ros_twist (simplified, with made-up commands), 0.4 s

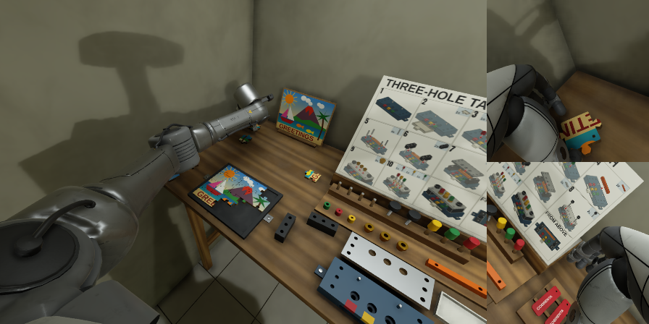R 480 -428 1048, 0 0 -100, 99 14 0, 104, tips 9 -10 133, 25 112 135, 7 113 135, -11 113 131. L 885 393 855, 19 -17 -97, -66 -75 1, 31, tips 14 -18 123, 16 -83 124, 7 -47 80, -11 -43 71. Base. Head 28 42. Camera 130 37 1384, 66 35 -67, 47 -89 0

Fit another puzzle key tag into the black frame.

right_twist: {linear: {x: -0.001, y: 0.000, z: 0.001}, angular: {x: 0.00, y: 0.00, z: 0.00}}
right_gripper: {position: 0.104}
right_thumb: {thumb_x: 0.000, thumb_y: 0.000, thumb_z: 0.000}
right_index: {index_x: 0.000, index_y: 0.000, index_z: 0.000}
right_middle: {middle_x: 0.000, middle_y: 0.000, middle_z: 0.000}
right_ring: {ring_x: 0.000, ring_y: 0.000, ring_z: 0.000}
left_twist: {linear: {x: 0.002, y: 0.001, z: -0.012}, angular: {x: 0.00, y: 0.00, z: 0.00}}
left_gripper: {position: 0.031}
left_thumb: {thumb_x: 0.000, thumb_y: 0.000, thumb_z: 0.000}
left_index: {index_x: 0.000, index_y: 0.000, index_z: 0.000}
left_middle: {middle_x: 0.000, middle_y: 0.000, middle_z: 0.000}
left_ring: {ring_x: 0.000, ring_y: 0.000, ring_z: 0.000}
cmd_vel: {linear: {x: 0.000, y: 0.000}, angular: {z: 0.000}}
head: {pan: 0.00, tilt: 0.00}
